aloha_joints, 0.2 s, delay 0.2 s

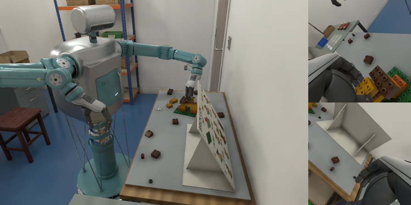R joints 59 110 -45 137 91 -50 21, 373 -370 225, 0 0 -100, 97 26 0, 43, tips 15 18 125, 21 76 125, 4 76 125. L joints 85 40 -77 69 113 -74 -70, 566 202 115, 3 -1 -100, 4 100 -1, 26, tips 16 -26 124, 21 -67 125, 4 -67 125. Torso joints 270. Base. Camera 855 -857 659, -40 79 -47, 90 43 -4
[1.488, 0.697, -1.343, 1.201, 1.971, -1.284, -1.220, 0.27, 0.016, -0.026, 0.124, 0.021, -0.067, 0.125, 0.004, -0.067, 0.125, 1.024, 1.928, -0.789, 2.388, 1.582, -0.867, 0.372, 0.45, 0.015, 0.018, 0.125, 0.021, 0.076, 0.125, 0.004, 0.076, 0.125, 0.270, 0.000, 0.000, 0.000]

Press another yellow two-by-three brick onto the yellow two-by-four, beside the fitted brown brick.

[1.470, 0.699, -1.346, 1.203, 1.968, -1.267, -1.238, 0.12, 0.017, -0.048, 0.117, 0.020, -0.053, 0.121, 0.004, -0.058, 0.122, 1.024, 1.928, -0.789, 2.388, 1.580, -0.866, 0.372, 0.45, 0.015, 0.018, 0.125, 0.021, 0.076, 0.125, 0.004, 0.077, 0.125, 0.270, 0.000, 0.000, 0.000]
